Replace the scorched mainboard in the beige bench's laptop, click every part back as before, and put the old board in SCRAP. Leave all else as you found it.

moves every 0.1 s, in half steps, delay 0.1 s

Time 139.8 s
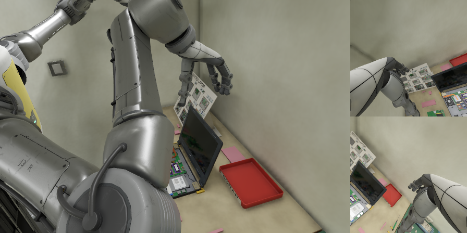C532 R513561371500600500586500550104t509490633i525612635m507613635r489613631e482555283 L464540481500600500414500450104t509510633i525388635m506387635r489387631e376518524

hold
hold
hold
hold
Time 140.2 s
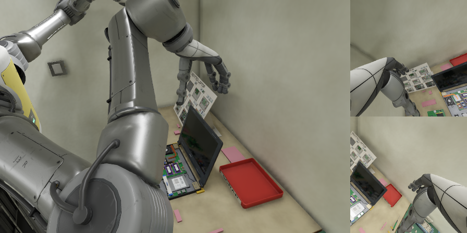C532 R513561372500600500586500550104t509490633i525612635m507613635r489613631e481555282 L464540481500600500414500450104t509510633i525388635m506387635r489387631e377518524

hold
hold
L496500502
L500506500500502500500
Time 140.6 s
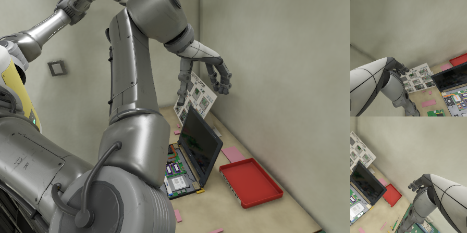C532 R513560372500600500586500550104t509490633i525612635m507613635r489613631e481555282 L464540481500600500414500450104t509510633i525388635m506387635r489387631e377518524

L508518499502504501500
L516534499502506501500e523536502
L521550498502508501500e529554504
L526566499502512501500e532566504
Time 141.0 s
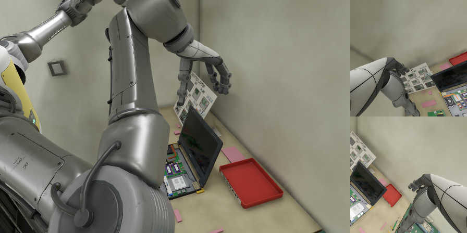C532 R513560371500600500586500550104t509490633i525612635m507613635r489613631e481555282 L467545481499600501412499453104t509510633i525388635m506387635r489387631e380524524

L530580497503516502500e535580503
L530596493502518504500e536598502
L528608489500518503500e535614496
Re502500504 L526620485500518500500e528628493
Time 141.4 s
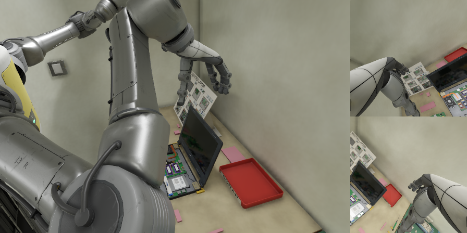C532 R513560372500600500586500550104t509490633i525612635m507613635r489613631e481555282 L473560480497600503408498462104t509510633i525388635m506387635r489387631e385537525

L522628481500518500500e521642486
L515636476498518499500e512652477
L506640472497518498500e498658469
L498638469496516495500e484662458
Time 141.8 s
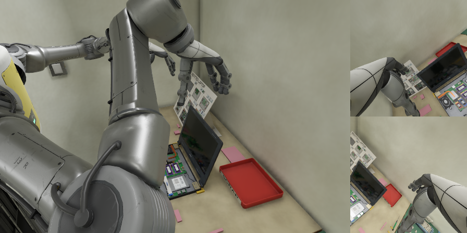C532 R513561372500600500586500550104t509490633i525612635m507613635r489613631e481555282 L478591475496600502403497476104t509510633i525388635m506387635r489387631e389574520

L488638466496514495500e472664447
L478634466496510495500e459658437
L471630466498506496500e449650427
L464620468498504496500e441638419
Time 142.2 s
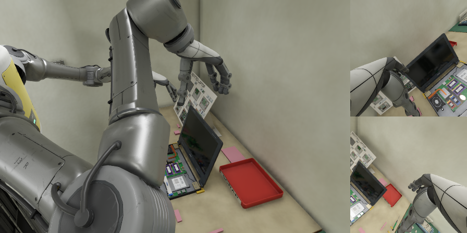C532 R513560372500600500586500550104t509490633i525612635m507613635r489613631e481555282 L476620468500600500401500485104t509510633i525388635m506387635r489387631e381607508

L457610468497500498500e434626411
L451600471e431610409
L449590475500496497500e431594409
L448582479501494498500e431578411
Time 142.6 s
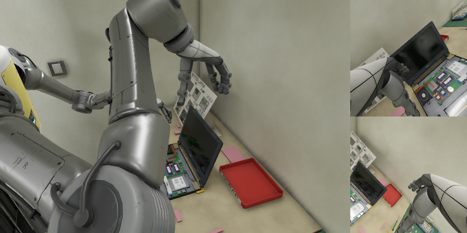C532 R513560371500600500586500550104t509490633i525612635m507613635r489613631e481555282 L469641462501600498401501485104t509510633i525388635m506387635r489387631e370626494

L449570482502494501500e438562416
L454558485503494502500e446548422
L457548488503494502500e453538433
L464536491e463526445
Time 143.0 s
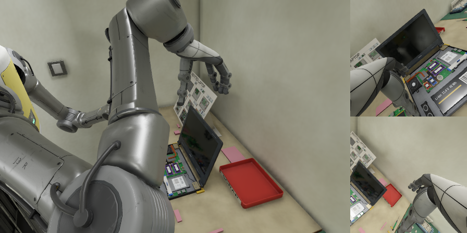C532 R513560371500600500586500550104t509490633i525612635m507613635r489613631e481555282 L459656458501600499402501481104t509510633i525388635m506387635r489387631e355641476

L470528493500496503500e474518458
L480518497e485510474
L488508499502498501500e495504486
hold
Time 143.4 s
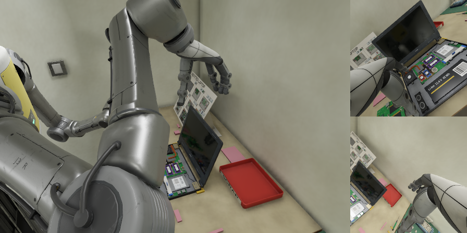C532 R513560371500600500586500550104t509490633i525612635m507613635r489613631e481555282 L453662457500600499402499478104t509510633i525388635m506387635r489387631e348645466

hold
hold
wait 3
L494496501
hold
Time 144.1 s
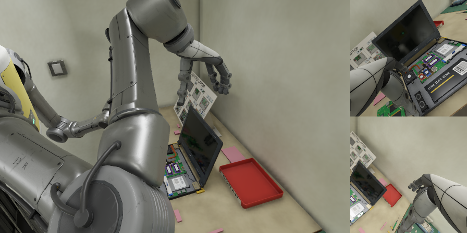C532 R513560372500600500586500550104t509490633i525612635m507613635r489613631e481555282 L452663457499600500402499478104t509510633i525388635m506387635r489387631e348645466

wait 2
R497500500
R501508506
R508526513e510534517
R516548522e512556524
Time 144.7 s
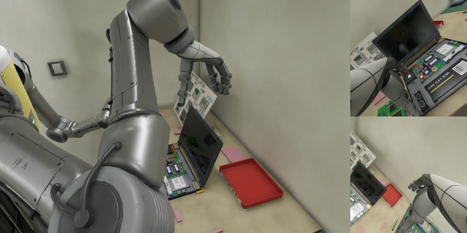C532 R513562372500600500586500550104t509490633i525612635m507613635r489613631e482557283 L452662457499600500402499478104t509510633i525388635m506387635r489387631e348645466

R520572530500502500500e512578534
R521594536e507600540
R518614543500502500500e500618550
R509630549500504500500e488632556
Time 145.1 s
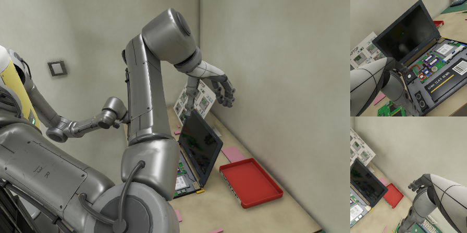C532 R518576377499600500587501550104t509490633i525612635m507613635r489613631e483571289 L452662457499600500402499478104t509510633i525388635m506387635r489387631e348645466

R493642552500504500500e473642563
R478648553501506498500e454650565
R462648554501506498500e435650567
R446642552498508499500e420642568
